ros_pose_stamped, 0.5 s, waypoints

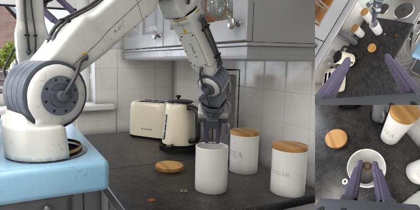R 784 92 1068, 34 53 -77, 84 -54 0, 22. L 413 397 1433, 66 -32 -68, -71 -57 -41, 80. Camera 232 -764 1310, 39 91 -14, 92 -40 1
right_pose: {position: {x: 0.7843, y: 0.0919, z: 1.0680}, orientation: {x: -0.828, y: -0.449, z: -0.295, w: 0.161}}
right_gripper: {position: 0.0219}
left_pose: {position: {x: 0.4133, y: 0.3972, z: 1.4333}, orientation: {x: -0.792, y: 0.461, z: -0.399, w: 0.027}}
left_gripper: {position: 0.0800}

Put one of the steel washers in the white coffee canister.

right_pose: {position: {x: 0.7923, y: 0.1023, z: 0.9925}, orientation: {x: -0.866, y: -0.470, z: -0.151, w: 0.084}}
right_gripper: {position: 0.0198}
left_pose: {position: {x: 0.4131, y: 0.3972, z: 1.4333}, orientation: {x: -0.792, y: 0.461, z: -0.399, w: 0.027}}
